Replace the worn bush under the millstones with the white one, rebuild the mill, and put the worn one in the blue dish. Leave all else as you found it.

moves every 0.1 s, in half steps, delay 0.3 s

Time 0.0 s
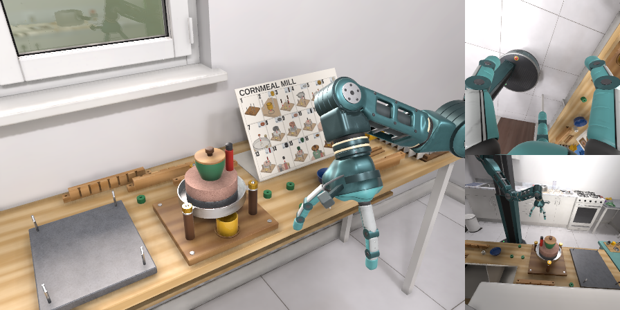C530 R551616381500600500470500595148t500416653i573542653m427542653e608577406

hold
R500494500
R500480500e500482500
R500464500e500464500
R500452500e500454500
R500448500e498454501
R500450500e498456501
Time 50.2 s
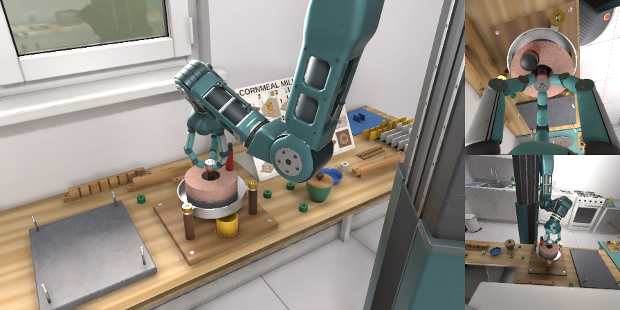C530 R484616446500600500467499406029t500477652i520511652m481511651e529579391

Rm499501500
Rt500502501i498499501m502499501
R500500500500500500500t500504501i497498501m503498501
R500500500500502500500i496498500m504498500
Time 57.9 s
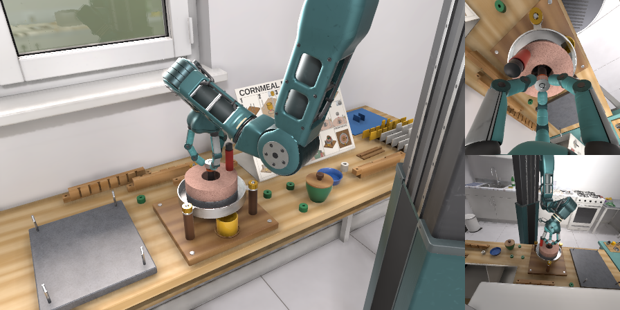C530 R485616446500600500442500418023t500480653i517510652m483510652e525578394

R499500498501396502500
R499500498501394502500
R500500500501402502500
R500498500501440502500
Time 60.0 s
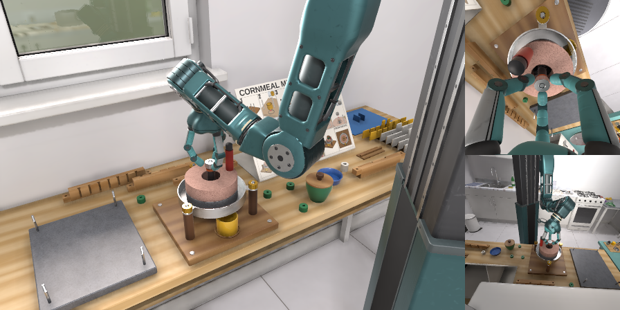C530 R485616446499600500446500416031t500476652i521512652m480512652e527579393

Rt500499500m499500500
hold
hold
R500502500
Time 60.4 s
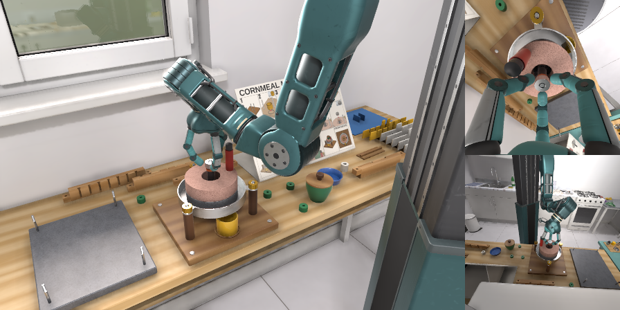C530 R484616446500600500443500418032t500475652i521512653m479512652e525578394

hold
hold
hold
R500500500500502500500t500505500i496497500m504498500
hold
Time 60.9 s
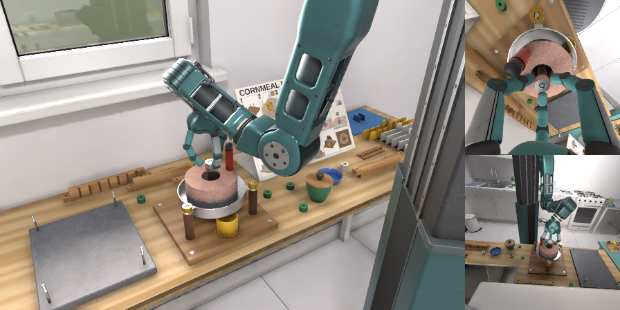C530 R484616446500600500443500418033t500475652i521512653m479512652e525578394

R500500500500502500500t500505500i495497500m504498500
R500500500500502500500t500499500i495497500m504498500
R500500500500502500500t500501499i498499499m501500499
R500500500500496500500t500508497i491495495m508495496
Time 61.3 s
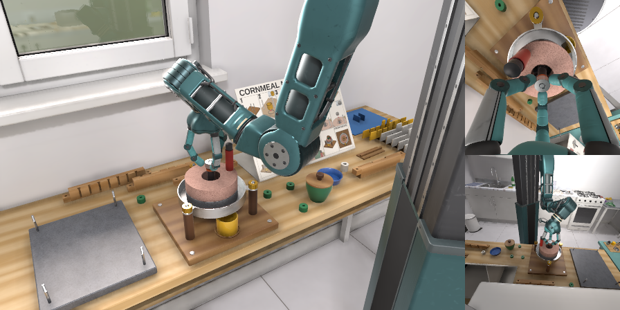C530 R484616446500600500442500418026t500478653i518511653m481511652e525578394

R500500500500458500500t500514494i484491491m515491492
R500500500500418500500t500518492i480488488m520488489
R500498500500398500500m519489489
R500498500501396502500
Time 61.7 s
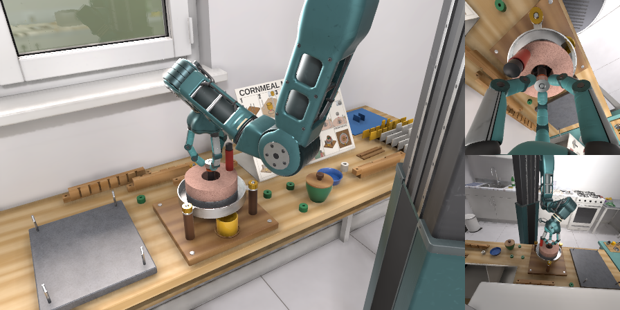C530 R484616446500600500446500416024t500479652i517510652m483510652e525578394

R500500500501396502500
R500498500501402502500i480488488
R501498502501440502500
R499498503501478502500
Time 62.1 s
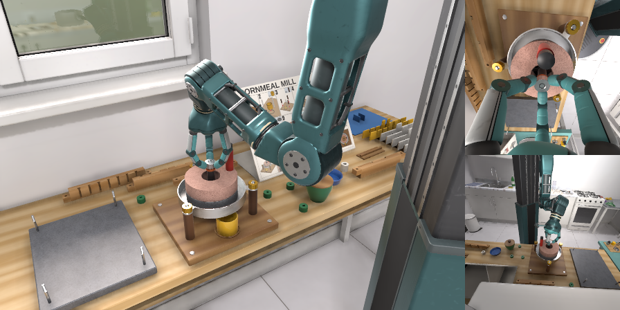C530 R485616446500600499517499401022t500480652i517510652m484509652e533580388

R498498501t500513494i483490490m515491491
Rt500515493i481489489m517490490
Rt500512495i485491492m514492493
Rt500504499i495497498m505497498
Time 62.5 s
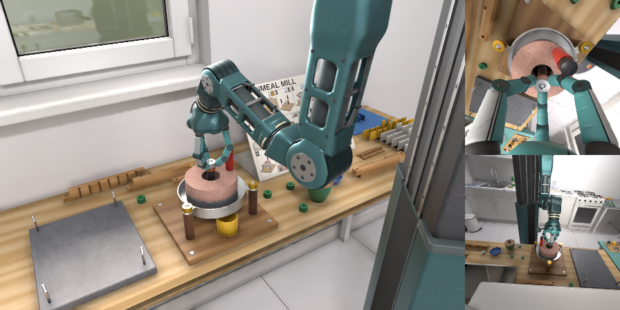C530 R485616446500600500552500415022t500480652i517510652m484509652e537580386

R498498501500498500500t500499500i501500500m499500500
Rt500499500
R500500500500506500500t500498499i501501499m499501499
R500500500499542498500t500498499i501501499m498501499
R500500500499582498500t500498500
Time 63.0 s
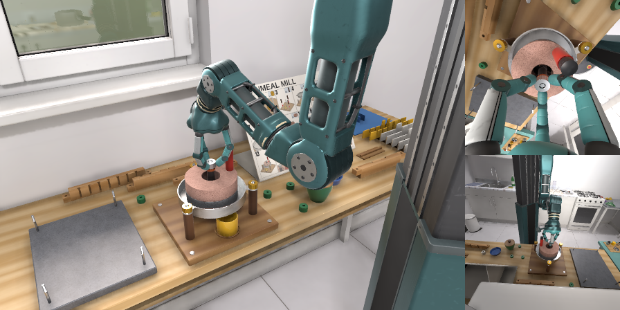C530 R484616446500600500553500415025t500479653i518511653m482510652e537580386

R500500500500600500500
R500502500500604500500i502501500
R500500500499604498500t500499500m499501501
R498500501499596498500
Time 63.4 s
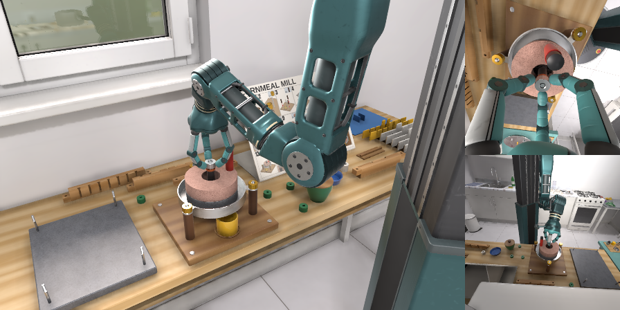C530 R485616446500600499515500401029t500477652i520511652m481511651e535580387

R498500501501560497500
R500500500499522498500m499501500
hold
R502498499500500500500
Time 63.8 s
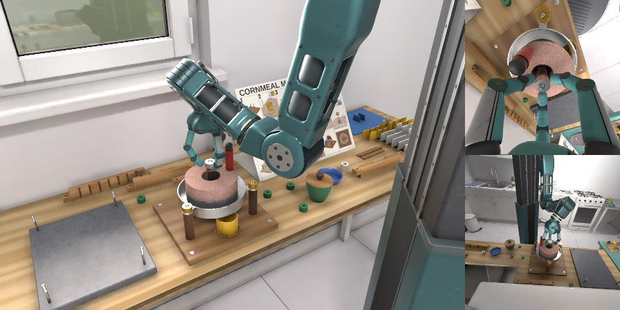C530 R484616446499600500446500416032t500476652i521512652m479512652e526579393

hold
Rt500502500i498499500m502499500
Rt500504500i496498500m503498500
R500502500500502500500
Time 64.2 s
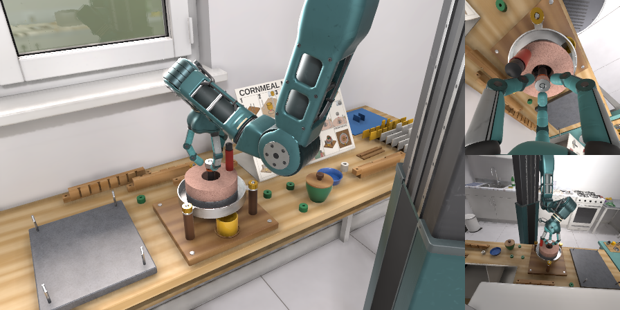C530 R485616446500600500443500418033t500475652i521512652m479512652e525578394

Rt500504500i496498500m503498500
R499500498500502500500t500504500i496498500m503498500
Rt500499500i501500500m504498500
R500500500500494500500t500503498i496498498m504498498
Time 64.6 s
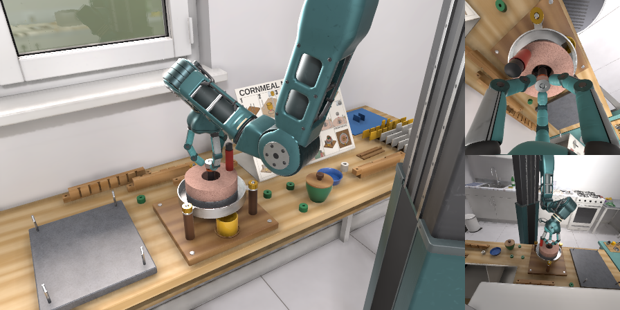C530 R485616446500600500442500419026t500479652i518511652m481511652e525578394

R500500500498458501500t500510495i488493493m511494494
R500500500498418501500t500513495i485491492m513492493
R500500500500400500500
R499498498503396501500t500512495i484491492m514492493
